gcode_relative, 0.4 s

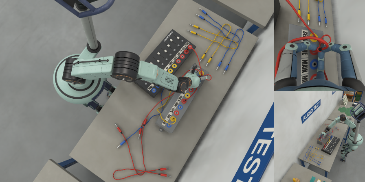R 560 388 972, 39 67 -63, 90 -41 12, 8, tips 0 -15 132, 8 9 130, -4 8 130. Base. Camera 418 -95 2143, -11 17 -98, 84 54 0

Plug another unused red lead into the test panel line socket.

G91 G1 X-0.9 Y-4.2 Z11.6 A0.0 B0.0 C0.0 S1.4
M100 (thumb) 0.0 -22.3 14.3
M100 (index) 25.3 16.0 21.8
M100 (middle) -25.4 17.1 23.5
